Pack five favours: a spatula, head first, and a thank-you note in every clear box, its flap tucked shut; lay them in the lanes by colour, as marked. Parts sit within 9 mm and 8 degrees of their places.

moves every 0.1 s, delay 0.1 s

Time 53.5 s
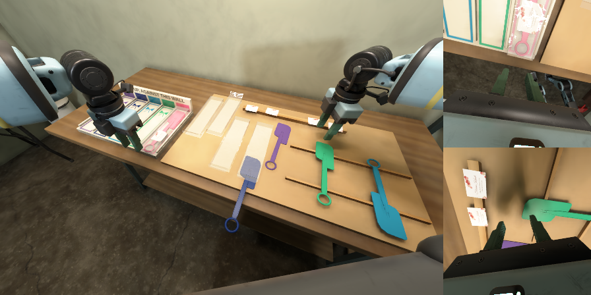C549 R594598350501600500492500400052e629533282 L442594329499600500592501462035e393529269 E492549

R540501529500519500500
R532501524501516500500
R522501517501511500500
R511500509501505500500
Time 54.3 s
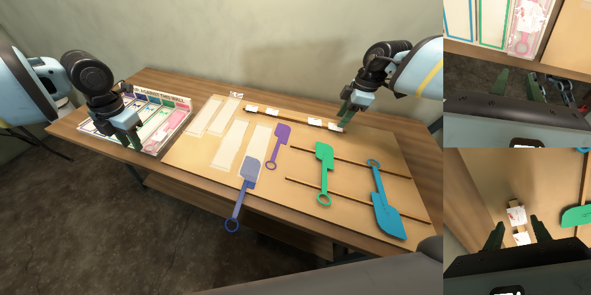C549 R614599364500600500460500408055e623536288 L442594329499600500592501462035e393529269 E492549

R499508500
R500516500500500500496
R500519500
R500517500e498504503
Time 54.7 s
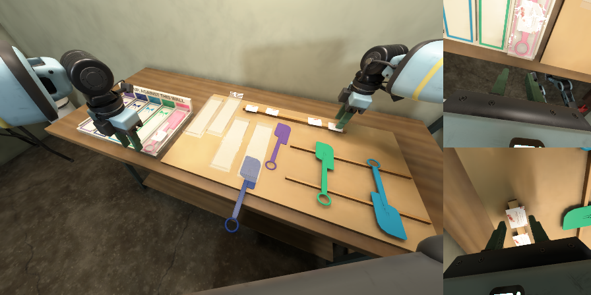C549 R614602364500600500460500409048e623537288 L442594329499600500592501462035e393529269 E492549

R500512500
R500506500500500500491
hold
R500499500
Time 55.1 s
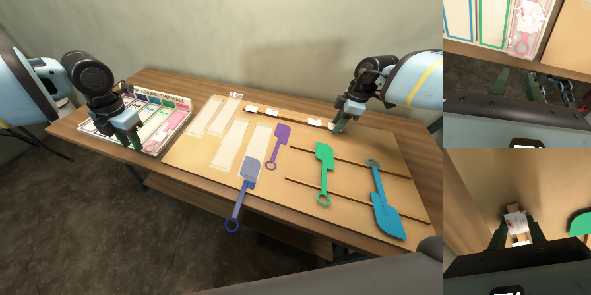C549 R614607364500600500460500408041e622539289 L442594329499600500592501462035e393530270 E492549

R500489500 L503500497
R497477498500499500500 L506500493500500500497
R485475489501493500500 L508500491
R471481478500486500500 L508500491
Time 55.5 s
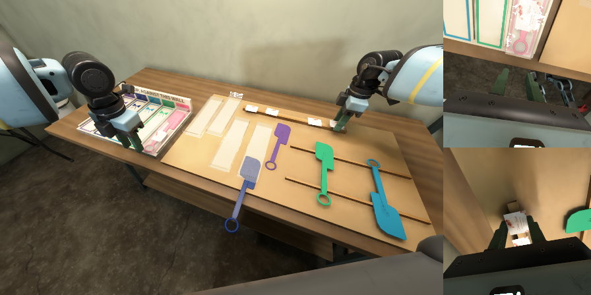C549 R613603364500600500460500408041e623537288 L443594328499600500592501462032e393529269 E492549

R462490471500481500500 L509500489
R458497468500480500500 L510501488500500500497
R456501467500479500500e508495491 L512501486
R456502467499479500500e504495495 L513501485
